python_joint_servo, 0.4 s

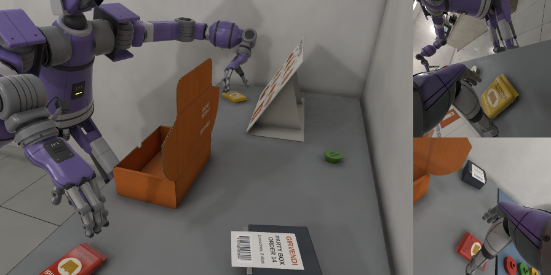R joints 82 49 -22 85 49 -85 2, 618 -385 960, 0 -11 -99, 99 11 -1, 96, tips 15 -13 123, 21 105 124, 4 106 125, -13 107 122. L joints 98 83 -74 60 132 -98 -145, 408 521 902, 38 -16 -91, 39 92 0, 96, tips 15 12 123, 21 -106 124, 4 -106 125, -12 -107 122. Torso joints 374. Base. Camera 1052 -592 1336, -52 72 -47, 81 59 0
right.servo_j([1.431, 0.851, -0.390, 1.482, 0.859, -1.479, 0.032])
right.gripper.move(0.096)
right.move_thumb(0.015, -0.013, 0.123)
right.move_index(0.021, 0.105, 0.124)
right.move_middle(0.004, 0.106, 0.125)
right.move_ring(-0.013, 0.107, 0.122)
left.servo_j([1.718, 1.455, -1.297, 1.046, 2.297, -1.702, -2.527])
left.gripper.move(0.096)
left.move_thumb(0.015, 0.012, 0.123)
left.move_index(0.021, -0.106, 0.124)
left.move_middle(0.004, -0.106, 0.125)
left.move_ring(-0.012, -0.107, 0.122)
torso.move(0.374)
base.move(0.000, 0.000, 0.000)

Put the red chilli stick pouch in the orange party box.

right.servo_j([1.365, 0.853, -0.385, 1.367, 0.793, -1.333, 0.005])
